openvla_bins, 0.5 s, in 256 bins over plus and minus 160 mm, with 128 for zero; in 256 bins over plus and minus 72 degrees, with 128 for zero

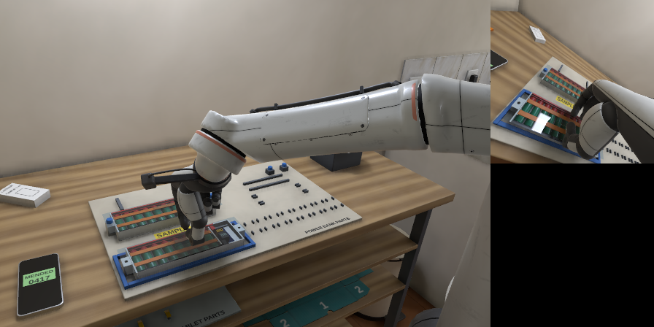R -114 144 797, -4 89 45, -38 -43 82, 5, tips 24 48 155, 26 86 157, 9 62 106, -14 57 93, -31 55 84. Base. Camera 1360, 4 -89 -45

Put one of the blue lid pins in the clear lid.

171 90 196 128 128 128 9 128 128 128 128 128 128 128 128 128 128 128 128 128 128 128 128 128 128
